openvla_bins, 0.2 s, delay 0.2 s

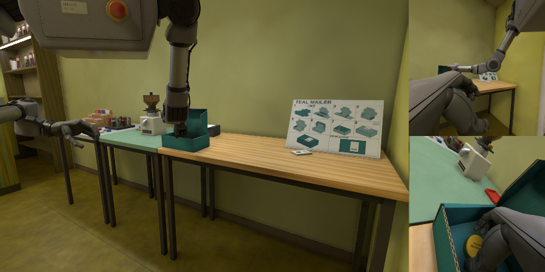R -159 36 1284, 2 98 22, -9 -21 97, 59, tips 15 10 124, 24 83 125, 5 83 125, -11 40 64, -27 39 56. L -439 16 798, 76 64 -14, -60 58 -56, 48, tips 15 -16 124, 23 -79 125, 5 -78 125, -14 -79 122, -35 -79 109. Base. Camera 1110, -2 -98 -21

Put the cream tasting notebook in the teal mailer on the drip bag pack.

126 104 114 128 128 128 163 128 128 128 128 128 128 128 128 128 128 128 129 128 128 128 128 128 128 128 128 128 128 128 128 128 128 128 128 128 128 128 128 128 128 128 128 128 128 128 128
